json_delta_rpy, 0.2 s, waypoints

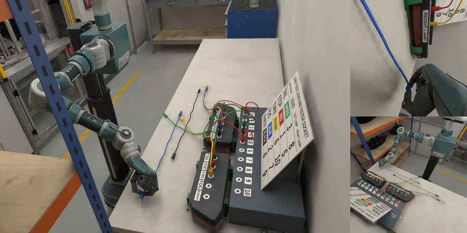R 424 -632 35, 0 -73 -68, 100 0 1, 2, tips 18 35 106, 18 58 107, 6 46 62, -10 43 56, -22 42 50. Base. Camera 776 -1198 788, -28 79 -55, 96 27 -10

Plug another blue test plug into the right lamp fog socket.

{"arm": {"position": {"x": 47.9, "y": -19.0, "z": 36.8}, "rotation": {"roll": 9.2, "pitch": -2.9, "yaw": -3.7}, "grip": 0.00, "thumb": {"thumb_x": 0.3, "thumb_y": 7.9, "thumb_z": -4.1}, "index": {"index_x": 1.2, "index_y": -8.2, "index_z": -4.2}, "middle": {"middle_x": 0.0, "middle_y": -0.2, "middle_z": 0.3}, "ring": {"ring_x": -0.1, "ring_y": 0.2, "ring_z": 0.0}, "little": {"little_x": 0.7, "little_y": 0.1, "little_z": 0.8}}}
